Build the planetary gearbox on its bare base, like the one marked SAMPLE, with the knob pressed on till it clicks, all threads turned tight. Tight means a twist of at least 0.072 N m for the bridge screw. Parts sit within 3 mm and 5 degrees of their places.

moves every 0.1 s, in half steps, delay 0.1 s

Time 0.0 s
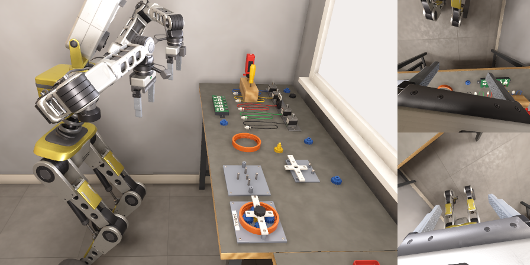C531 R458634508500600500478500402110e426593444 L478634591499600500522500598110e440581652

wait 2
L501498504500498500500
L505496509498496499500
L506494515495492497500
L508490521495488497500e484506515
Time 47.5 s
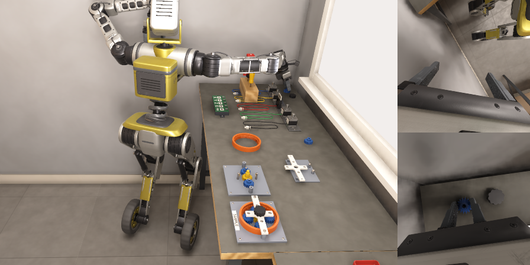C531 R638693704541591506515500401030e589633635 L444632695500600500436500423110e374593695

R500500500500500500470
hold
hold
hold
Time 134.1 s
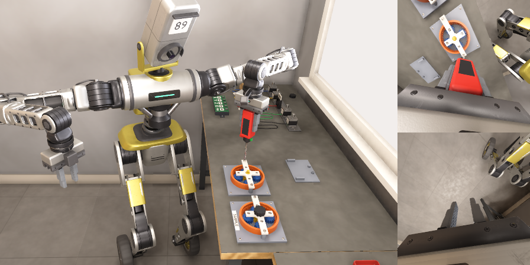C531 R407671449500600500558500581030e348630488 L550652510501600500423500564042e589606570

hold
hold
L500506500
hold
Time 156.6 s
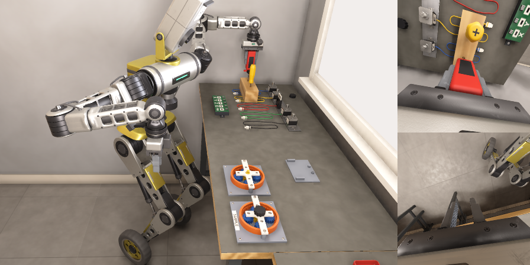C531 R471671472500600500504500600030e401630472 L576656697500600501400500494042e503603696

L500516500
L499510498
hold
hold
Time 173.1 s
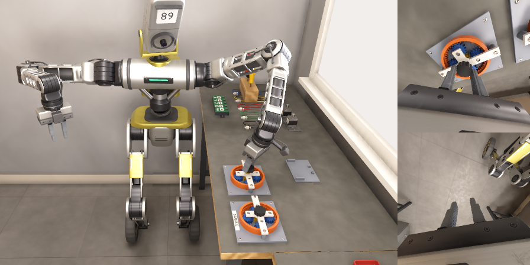C531 R377671511500600500581500559030e333630567 L551684493480597516437500422034e573593545

L500512500
L500516500
L500518500
L500520500
L500522500
hold
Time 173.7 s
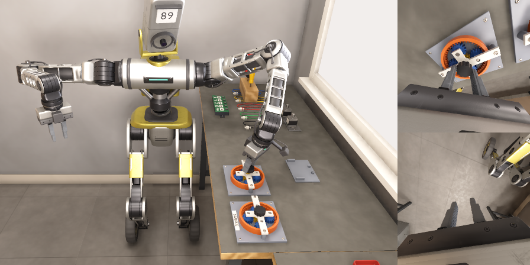C531 R377671512500600500581500559030e333630567 L551684493480597516437500422034e573593544

hold
L500512500
L500504500
L500494500
L500488500
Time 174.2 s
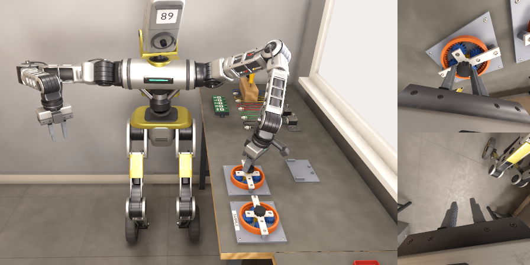C531 R377671511500600500581500559030e333630567 L551683493480597516437500422034e573593545

L500488500
hold
hold
hold
L500504500
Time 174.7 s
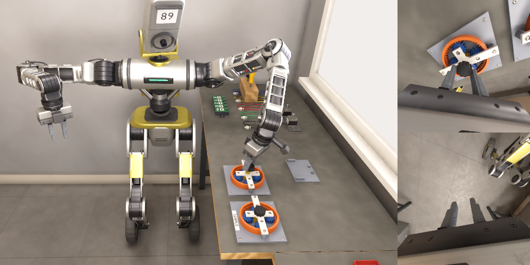C531 R377671511500600500581500559030e333630567 L551682493480597516437500422034e573592545

L499506498
L499508498
L499508498
L500510500
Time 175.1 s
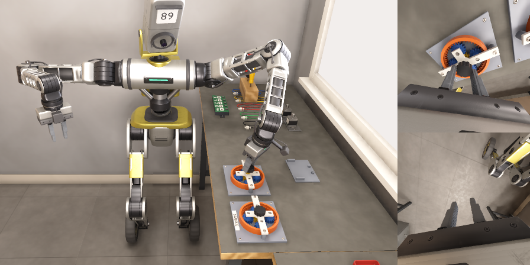C531 R377671511500600500581500559030e333630567 L551683492480597516437500422034e573593545

L500510500
L498512501
L498516501
L501518502
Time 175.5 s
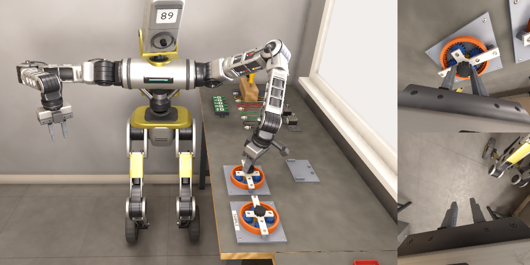C531 R377671512500600500581500559030e333630567 L551684492481597516437500422034e572593544

L501520502
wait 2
L499512502
L499504502
L499494502
L500488500
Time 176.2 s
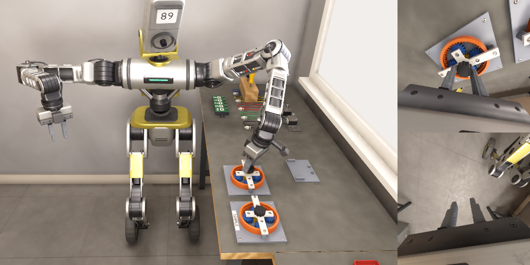C531 R377671511500600500581500559030e333630567 L551684492480597516437500422034e573593545

L500488500
hold
hold
hold
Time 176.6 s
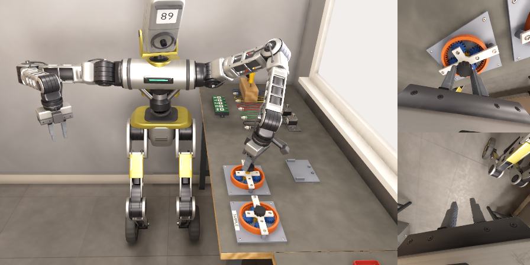C531 R377671511500600500581500559030e333630567 L551682493480597516437500422034e573592545

L502504499
L502506499
L502508499
L502510499
L500510500
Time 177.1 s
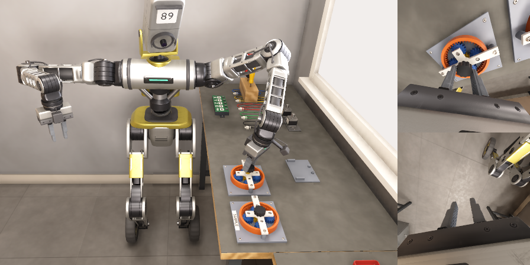C531 R377671511500600500581500559030e333630567 L552683493480597516437500422034e573593545

L500510500
L501512502
L501516502
L501518502
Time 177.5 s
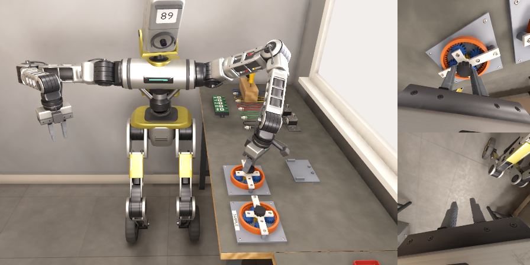C531 R377671512500600500581500559030e333630567 L552684492480597516437500422034e573593544

L501520502
L501522502
hold
hold
hold
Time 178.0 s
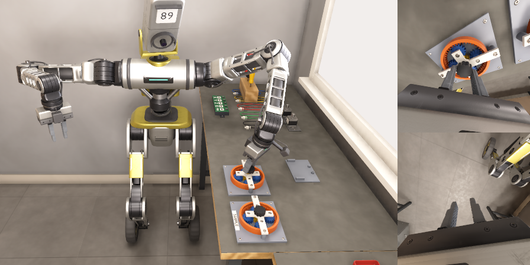C531 R377671512500600500581500559030e333630567 L552684492480597516437500422033e573593544

L499512502
L499502502
L499494502
L498486501
L500488500
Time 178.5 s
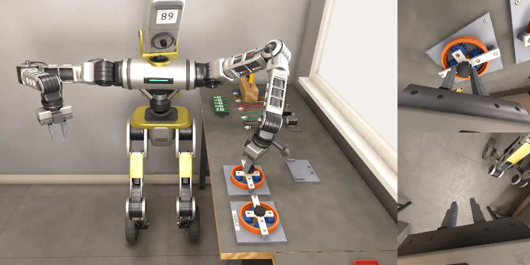C531 R377671511500600500581500559030e333630567 L552683493480597516437500422033e573592545

hold
L500500500
hold
hold
L500500500499500498500
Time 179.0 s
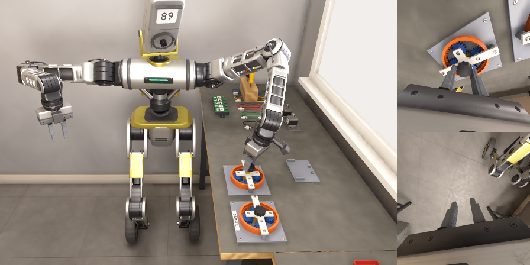C531 R377671511500600500581500559030e333630567 L552682493480597516437500422033e573592545

L500500500497500497500
L498500501496500495500
L498502501496500495500
L500502500497500497500e505502505
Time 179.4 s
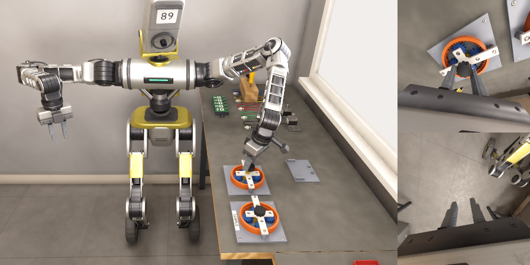C531 R377671511500600500581500559030e333630567 L551682493483597514437500422033e572591546

L500500500497500497500e508506506
L499502502498500494500e506504507
L498502501498500494500e505504505
L500502500496500495500
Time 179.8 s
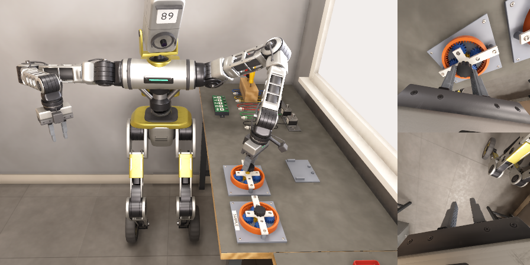C531 R377671511500600500581500559030e333630567 L551682493487598513437501422033e573592547

L500506500
L498508501498500499500
L500510500499500498500
L500510500
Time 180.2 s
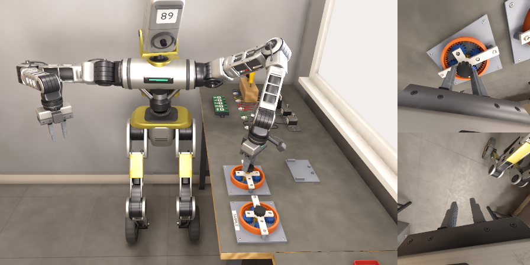C531 R377671511500600500581500559030e333630567 L551684493489599511437501422033e573592547

L500510500
L502512499
L502514501
L502518501
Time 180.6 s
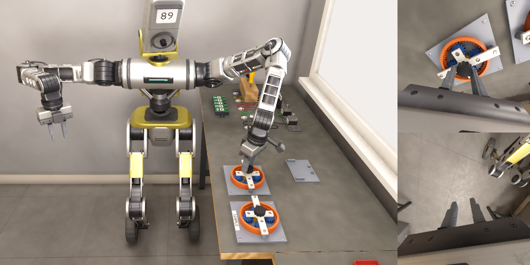C531 R377671512500600500581500559030e333630567 L551684493489599511437501422033e573592546

L502516499
L502506499
hold
hold
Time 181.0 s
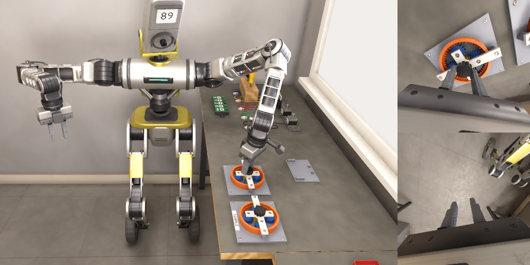C531 R377671511500600500581500559030e333630567 L551686493489599511437502422033e573592545

L502512499
L502518499
L502522499
L502526501
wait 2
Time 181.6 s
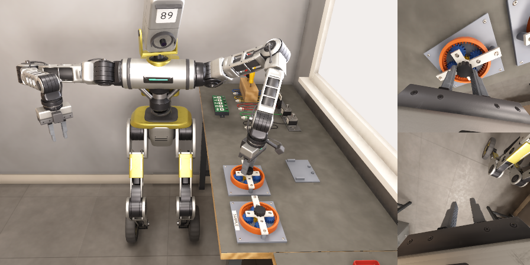C531 R377671512500600500581500559030e333630567 L551686493489599510437501422033e573593545

L502518501
L502510501
L502508501
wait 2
L500500500
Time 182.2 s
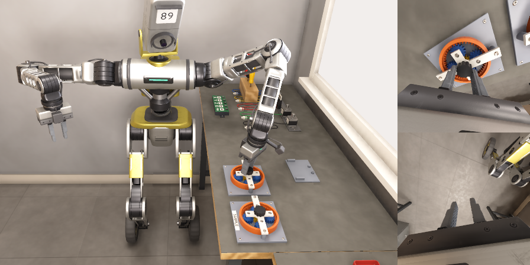C531 R377671511500600500581500559030e333630567 L551686493489599511437501422033e573592545

hold
hold
hold
L502502499500500500513
hold
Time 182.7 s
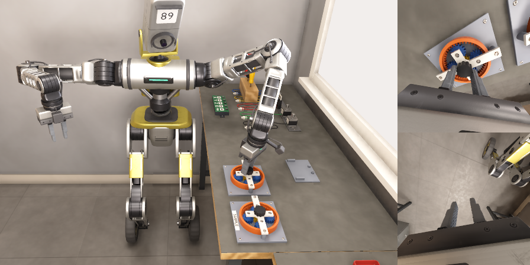C531 R377671511500600500581500559030e333630567 L551686493489599511437502422042e573592545

hold
hold
hold
L500494500496500499500
L502486499493500496500
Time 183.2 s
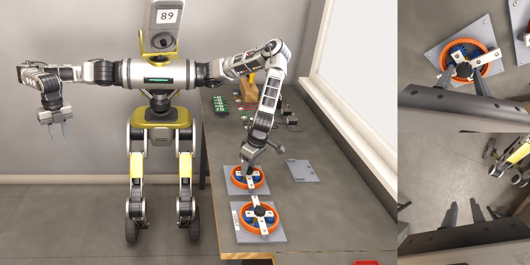C531 R377671511500600500581500559030e333630567 L551686493489599510437501422046e573592546

L504482499492500494500
L503482497494500493500
L501488498494500493500
L502494499493500491500e500496508
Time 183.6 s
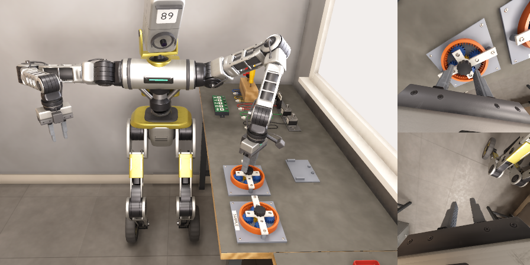C531 R377671511500600500581500559030e333630567 L552682492494600504437500422046e572589549

L502498499493500491500
L501500498494500493500e504502505
L501500498496500495500
hold
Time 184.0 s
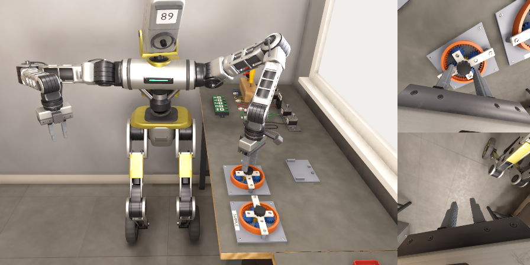C531 R377671511500600500581500559030e333630567 L552682492500600500437500422046e573589550

hold
L500500500500500500460
L500500500500500500460
L500500500500500500475
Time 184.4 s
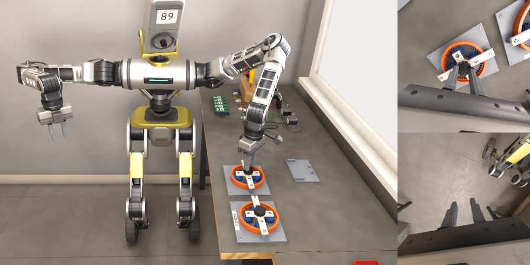C531 R377671511500600500581500559030e333630567 L552682492500600500437500422003e573588550

hold
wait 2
L500506500
L500512500
L500516500
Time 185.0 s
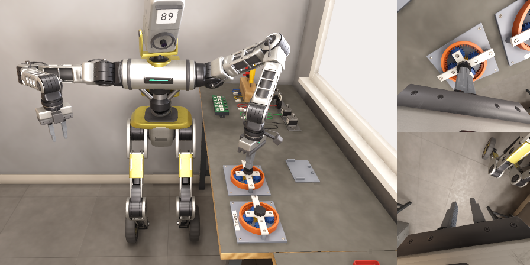C531 R377671511500600500581500559030e333630567 L552683492500600500437500422000e573589549

L500516500
L500520500
L501528502
L501532502
